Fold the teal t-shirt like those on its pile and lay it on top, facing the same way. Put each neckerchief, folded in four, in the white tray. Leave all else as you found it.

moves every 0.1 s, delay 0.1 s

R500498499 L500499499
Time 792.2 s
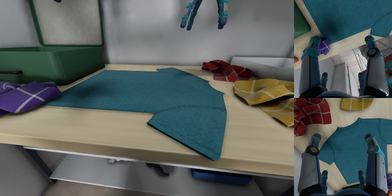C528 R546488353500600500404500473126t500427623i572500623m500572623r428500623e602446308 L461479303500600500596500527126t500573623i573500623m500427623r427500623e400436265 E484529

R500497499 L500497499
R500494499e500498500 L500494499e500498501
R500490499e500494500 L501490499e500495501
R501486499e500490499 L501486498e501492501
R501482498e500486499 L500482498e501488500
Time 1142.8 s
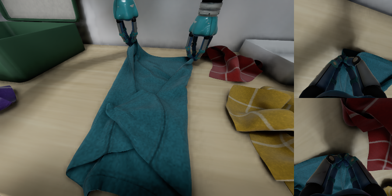C542 R547538352501600504509503400001t500495624i505500625m500509624r490500624e588475291 L486527367504598519565483574000t500505622i504500626m500492625r491500625e432472307 E505542

L522504496501504500500
L520509496501504500500
L519511497501505501500
L518512496500505501500
L515512497500505501500
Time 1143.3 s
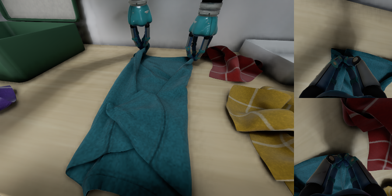C542 R547538352501600504509503400001t500495624i505500625m500509624r490500624e588475291 L498531366504598521571483568000t500505622i504500626m500492625r491500625e442474306 E505542

L512511497501504501500
L509509497501503501500
L506507498500503500500
L503503499
hold
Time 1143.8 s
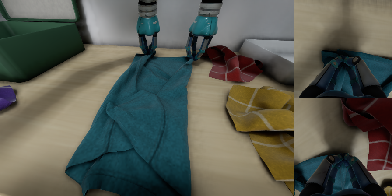C542 R547538352501600504509503400001t500495624i505500625m500509624r490500624e588475291 L504537365504598521576484563000t500505622i504500626m500492625r491500625e449477304 E505542

hold
hold
hold
hold
hold
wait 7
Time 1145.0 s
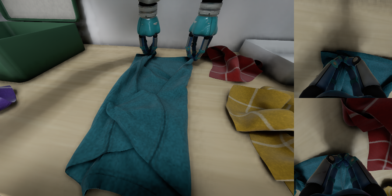C542 R547538352501600504509503400001t500495624i505500625m500509624r490500624e588475291 L504537365504598520576484563000t500505622i504500626m500492625r491500625e449477304 E505542

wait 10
Lt500475480i458500460
Lt500482486i466500471m500533471r532500473
Lt500499496i490500489m500511489r512500490
Lt500513500i512500496m500492497r493500497
Lt500516502i517500498m500489498r490500499
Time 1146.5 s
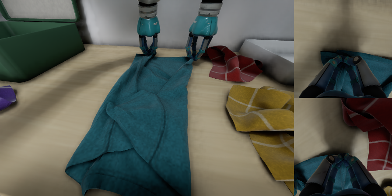C542 R547538352501600504509503400001t500495624i505500625m500509624r490500624e588475291 L504537365504598520576484563001t500506620i505500625m500490624r490500624e449477304 E505542

Lt500516504i518500499m500488500r489500500
Lt500507502i511500500m500492501r492500501
Lt500501500i503500500m500497500r497500500
hold
Lm500501500r501500500
Lt500499500
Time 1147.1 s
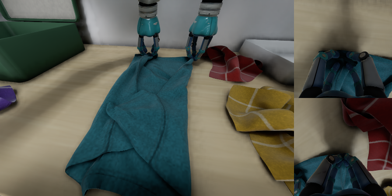C542 R547538352501600504509503400001t500495624i505500625m500509624r490500624e588475291 L504537365504598520576484563026t500520623i520500623m500480623r480500623e449477304 E505542

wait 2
L505496498
L511492497t500502500i501500500m500498500r498500500
L511484497
L507477497t500505500i504500500m500495500r495500500
L501474496
L496473495499500501500
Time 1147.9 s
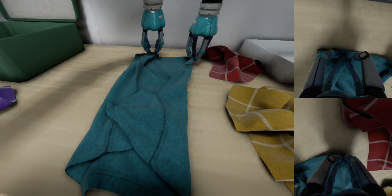C542 R547538352501600504509503400001t500495624i505500625m500509624r490500624e588475291 L508532364504598520576484563031t500522623i522500623m500478623r478500623e452474304 E505542

L485476495
L474481496498500500500
L465486498
L463490498498500500500t500504500i504500500m500496500r496500500
L465495498497500501500
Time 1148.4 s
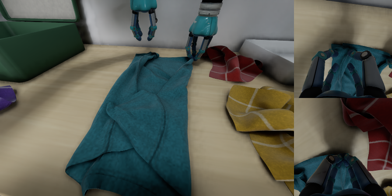C542 R547538352501600504509503400001t500495624i505500625m500509624r490500624e588475291 L498521362503598519576485563036t500525623i524500623m500475623r475500623e439468307 E505542

L467498499497500501500
L468499499497500500500t500501500
L468499499497500500500
L470500499497500501500e479506497
L473501499e481506497
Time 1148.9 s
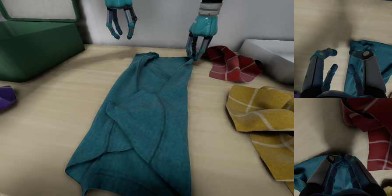C542 R547538352501600503509503400001t500495624i505500625m500509624r490500624e588475291 L479520362503599514576489564044t500529623i528500623m500471623r472500623e423468307 E505542

L478501500498500500500
R500499499 L485501500
L493499499
L498498499
hold
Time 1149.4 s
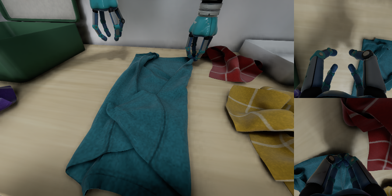C542 R547538352501600503509503400001t500495624i505500625m500509624r490500624e588475291 L469521362502599510576491564044t500529623i528500623m500471623r471500623e416470306 E505542

hold
R499494501501499500500
R498490502502499500500
R496486504503498499500
R493484505504497499500
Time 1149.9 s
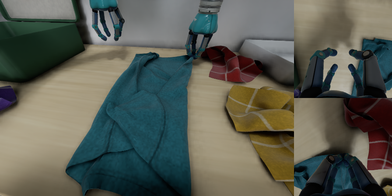C542 R546536353501600505510505401001t500495624i505500625m500509624r490500624e588474291 L469521362502599510576491564044t500529623i528500623m500471623r471500623e416470306 E505542

R490485506505496499500
R487487506506495498500
R482489506506494498500
R479492505505493498500
R478495505505493498500
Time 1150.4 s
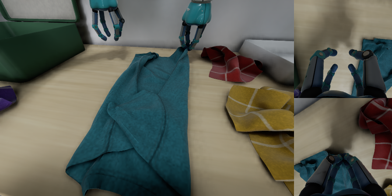C542 R539529357503599515520514403001t500495624i505500625m500509624r490500624e584470292 L469521362502599510576491564044t500529623i528500623m500471623r471500623e416470306 E505542

R478498505504493498500
R479503504503492498500
R479506504502492498500
R481508503502492498500
R481510503502491498500
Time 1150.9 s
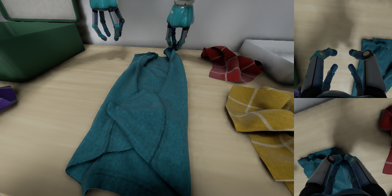C542 R527531360504598521534518408001t500495624i505500626m500509624r490500624e574470294 L469521362502599510576492564044t500529623i528500623m500471623r471500623e416470306 E505542

R484510502501492498500
R487510501500493499500
R490509501500495499500
R493507500500496499500
hold
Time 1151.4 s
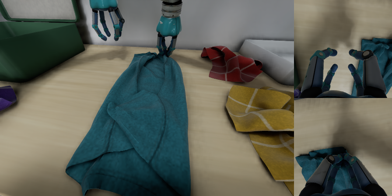C542 R520537361504597522546518413001t500495624i505500626m500509624r490500624e564474293 L469521362502599510576492564044t500529623i528500623m500471623r471500623e416470306 E505542

hold
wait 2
Rt500528477i462500463m500462465r537500466
Rt500517487i475500479m500474480r526500480
Rt500497497i500500494m500496495r504500495
Rt500485500i514500498m500510499r491500499
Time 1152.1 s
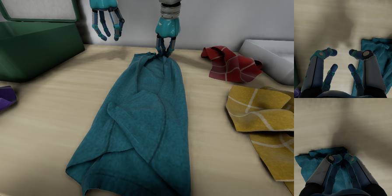C542 R520538361504597522547518414001t500494624i506500625m500509623r490500624e563474293 L469521362502599510576491564044t500529623i528500623m500471623r471500623e416470306 E505542

Rt500485500i515500498m500512500r490500500
Rt500487501i515500499m500512501r489500501
Rt500496500i507500500m500506501r495500501
Ri502500501m500501501
Rt500502500i499500501r501500500
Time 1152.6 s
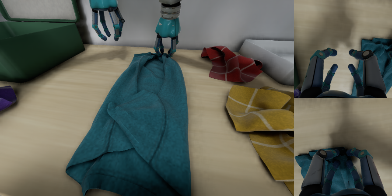C542 R520538361504597522547518414028t500479623i521500623m500520623r480500623e563474293 L469521362502599510576491564044t500529623i528500623m500471623r471500623e416470306 E505542

Rm500499500
Rt500501500
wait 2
R495495500500499500500 L502499500501501498500
R491490500500497500500t500497500i503500500m500503500r497500500 L504499501501502496500
R492481499500496502500 L505500501502503494500
R498476498501496505500t500496500i504500500m500504500r496500500 L507501501502503491500
R504478497501495509500t500493500i507500500m500507500r493500500 L509502501500503489500
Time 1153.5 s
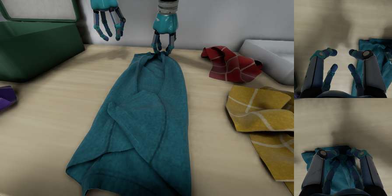C542 R517534362502597522550518416030t500478623i522500623m500521623r479500623e562472293 L471521363508599512577486562044t500529623i528500623m500471623r471500623e415471305 E505542

R508484495500495512500 L509503502498503488500
R513492494499495515500m500505500 L509504502498503487500
R519497493498496516500 L508504502498503487500
R523499493499496515500 L507505501498503488500
R523499493499496513500 L506505500498503489500
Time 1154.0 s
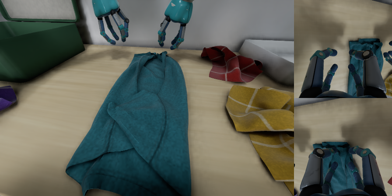C542 R522527359477595521552530420043t500471623i528500623m500528623r472500623e581473293 L476524364531595508576470558044t500529623i528500623m500471623r471500623e413476304 E505542

R520499493499497510500 L504504500498502492500
R515498495499498508500 L502502500499501494500
R508498497 L501500499
hold
R500499499
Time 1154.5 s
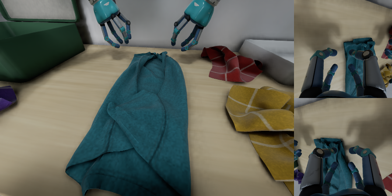C542 R531527357460590519549538422044t500471623i529500623m500529623r472500623e595477288 L479526364544590504573462557044t500529623i528500623m500471623r471500623e412481304 E505542

hold
L500499500
R498500501 L502500501499499500500
R496501503499500501500 L505501502498498500500
R495503504498501501500 L508503503498498500500
R494505506497501501500 L509505504497497500500
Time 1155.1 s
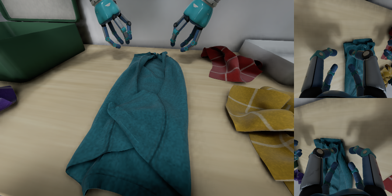C542 R530528357460590518549538421044t500471623i529500623m500529623r472500623e594478289 L480527365544590504572463558044t500529623i528500623m500471623r471500623e414481304 E505542

R493507506497501501500 L510507504497496500500
R492508506497502501500 L510509504497495500500
R493509505497502501500 L510509503497495500500
R494509504497501501500 L509509503497495500500
R494509503497501501500 L508510502497495499500
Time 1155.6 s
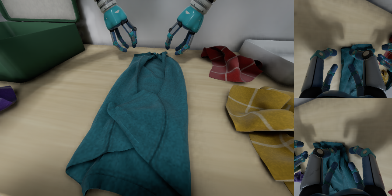C542 R527533361458590513546534418044t500471623i529500623m500529623r472500623e585480291 L485532367544590501567466566044t500529623i528500623m500471623r471500623e423482305 E505542

R494510501498501501500 L507511500497496499500
R495509500 L505511499
R497509500 L504509498
R498507500500500500500 L503507498
R498505499 L502506499
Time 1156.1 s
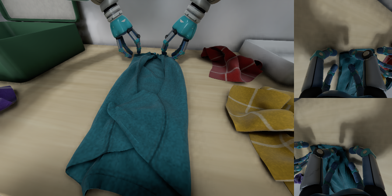C542 R524538362457590511545531416044t500471623i529500623m500529623r472500623e579482291 L489538368544590500563469571044t500529623i528500623m500471623r471500623e429484305 E505542

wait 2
Li501500501m500499501
hold
Li502500501
R500496500t500504499i494500499m500494499r506500499
R500492500t500510496i486500495m500487495r514500495 Lm500498501
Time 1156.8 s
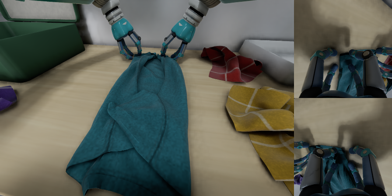C542 R523540362457590511545531416043t500471623i528500623m500528623r472500623e578483291 L489540368544590500563469571043t500529623i528500623m500472623r471500623e430485305 E505542

R501491500t500518492i475500488m500475488r525500488
R502494500t500525487i467500479m500467479r533500479 Li503500501
R502500500t500497504i505500505m500505505r495500505
R501505500t500492506i508500507m500508507r492500507
R500507499t500501501i495500500m500494499r505500500
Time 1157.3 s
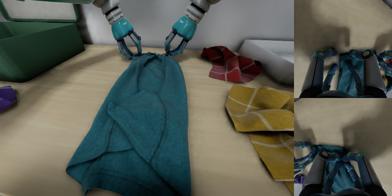C542 R524538362457590511545531416010t500487619i509500617m500511618r491500617e579482292 L489540368544590500563469571043t500529623i528500623m500472623r471500623e430485305 E505542

R498505499t500495503i508500504m500508504r491500504 Lm500497501
R498502500i509500504 Li504500501
R499500500t500493503
Lm500497502
hold
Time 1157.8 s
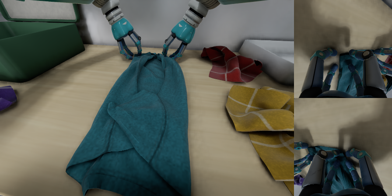C542 R524541362457590511545531416026t500480623i519500623m500519623r481500623e577483291 L489540368544590500563469571043t500529623i528500623m500472623r471500623e430485305 E505542

Rr499500500
hold
Rm500502500 Lm500496501
Rt500505500i495500500m500496500r505500500 Lt500495500i497500500m500504500r505500500
L501502499i495500500m500505500
R499499499t500505500i495500500r505500500 Lt500495500m500506500
R498500500t500505500i495500500m500495500r505500500 L502502498t500495500i495500500m500505500r505500500
Rt500505500i495500500m500495500r505500500 Lt500495500i496500500m500505500r505500500
R498499499t500505500i495500500m500496500r505500500 L502501498t500495500i496500500m500505500
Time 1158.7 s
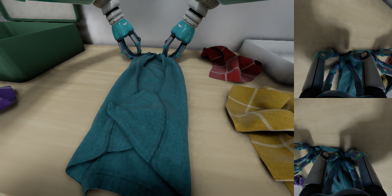C542 R523541362457590511545531416017t500485623i514500623m500515623r485500623e577483291 L489540368544590500563469571031t500523623i523500623m500478623r476500623e430485305 E505542

Rt500505500i495500500m500495500r505500500 L502501498t500495500i496500500m500505500r505500500
R499499500t500505500i495500500m500495500r506500500 L502501498t500495500i497500501m500504500r505500500
R499499500t500505500i494500500m500495500r506500500 L502501499t500495500i497500501m500504500r505500500
R498499500t500505500i494500500m500495500r506500500 L502501499t500495500i497500501m500504500r505500500
R498500500t500506500i492500502m500494500r508500501 L502501499t500495500i497500501m500504501r505500500
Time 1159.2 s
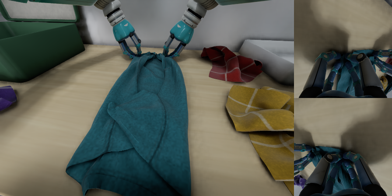C542 R522541363457590511545531416004t500492624i508500624m500509624r491500624e576483292 L490541368544590500563469571016t500515623i516500622m500486623r483500623e431485305 E505542

R498500499t500507499i491500500m500492501r509500500 L502501498t500495500i497500501m500504501r505500500
R498501499t500508499m500491501r510500499 L502501498t500495500i497500501m500504501r505500500
Rt500507497i492500497m500490498 L502502499t500495500i496500501m500505500r506500500
R499503500t500519488i473500485m500475485r528500485 Lt500495500i496500501m500505500r506500500
Rt500530478i457500468m500459469r543500468 Lt500494499i495500500r507500499
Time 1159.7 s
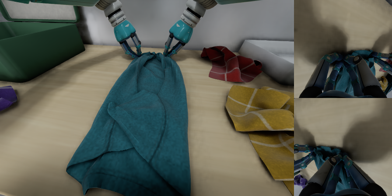C542 R522541363457590511545532416000t500493627i506500628m500506628r493500628e575483292 L491541368544590500563468571004t500509624i511500623m500491624r489500624e432485305 E505542

Rt500534472i451500455m500453457r550500455 Lt500496498i498500499m500503498r505500498
Lt500484490i481500488m500521487r522500486
Rm500454456r548500455 Lt500474482i468500475m500534473r535500472
Lt500470476i462500465m500539463r541500462
Lt500470476m500539463
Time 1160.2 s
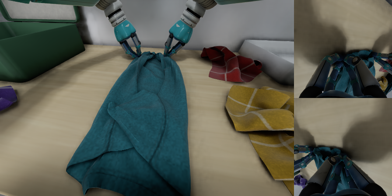C542 R522541363457590511545532416000t500495625i505500627m500505627r495500627e575483292 L491541368544590500563469571001t500507624i508500623m500493624r491500624e432485305 E505542

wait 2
Lr538500463
hold
R501502499 L501500500
R503500498 L500499500
R508497497 L499497499
R511494496 L498495499
R511492496 L498493499t500474480i468500473m500535470r534500470
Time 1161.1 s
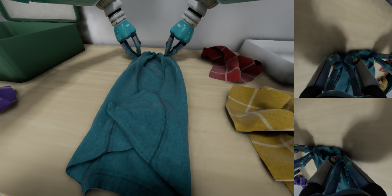C542 R523540362457590511545531416000t500495625i505500627m500505627r495500627e577483291 L491541367544590500563469571001t500506624i508500623m500492624r492500624e431485305 E505542

R511491497 L499492499t500480486i475500482m500528480r527500480
R509492497 L499493499t500484490i481500488m500522486r521500486
R506494498 L499494499
R504496498t500504498i494500498m500495498r505500498 Lm500523485
Rt500501498i499500496m500498496r502500496
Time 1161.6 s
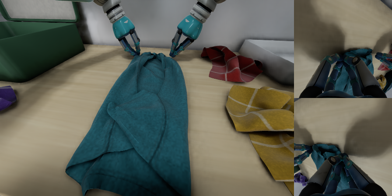C542 R528537361457590511545531416000t500495625i505500627m500505627r495500627e584482291 L491538367544590500563469571001t500507624i508500623m500492624r492500624e430484305 E505542

Rr502500496
hold
Rt500505497i493500495m500494495r507500495 Li480500487
Rt500505497m500493496r508500495
Rt500505497i492500496m500492496r509500495
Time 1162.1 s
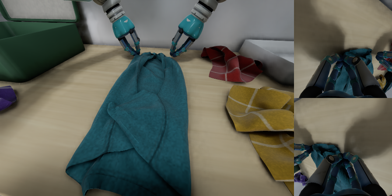C542 R529537361457590511545531416000t500494624i507500625m500507625r493500625e585482291 L490538367544590500563469571001t500507624i508500623m500492624r492500624e430484305 E505542

Rt500506497i491500495m500492496r509500495
Rm500491495
hold
R499498499500500499500t500505497i492500495m500492495r508500495
R499494499501501497500t500499498i498500497m500499497r502500497
R498489498504501495500t500489499i509500499m500509499r491500499
R497485498506502492500t500483499i515500499m500515499r485500499
R497483497506502490500t500496500i505500500m500504500r496500500
R496481496505502487500t500494500i508500500m500508500r492500500
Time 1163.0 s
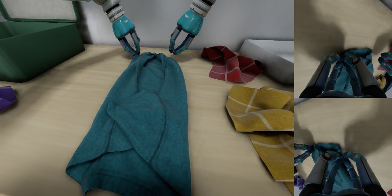C542 R528534360465592516546532417015t500485623i513500623m500513623r487500624e586479291 L490538367544590500563469571001t500507624i508500623m500492624r492500624e430484305 E505542

R497482495503502485500t500489500i513500500m500513500r487500500
R497483495501502485500r487500499
R497486495500501487500i509500500
R498490496499501490500r496500500
R499493497499501493500
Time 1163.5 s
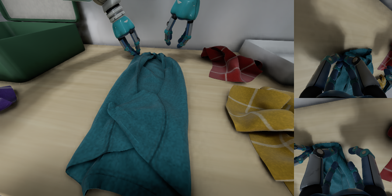C542 R527525359489597521550524417043t500471623i528500624m500527623r472500623e581469293 L490538367544590500563469571001t500507624i508500623m500492624r492500624e430484305 E505542

R499496498500500496500i500500499
Rt500501500
Rr501500500
hold
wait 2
R499499500500503500500t500504500i496500500m500495500r506500499
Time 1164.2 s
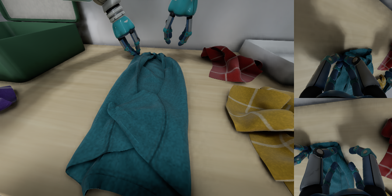C542 R527524358496598521552520417044t500472623i529500623m500529623r471500623e578467294 L490538367544590500563469571001t500507624i508500623m500492624r492500624e430484305 E505542

R499499501499506501500
R498499502499508502500t500504500m500495500r505500500
R497500502500510502500t500504500i496500500m500495500r504500500
R496501503500513502500t500504500i496500500m500496500
R496502504499514502500
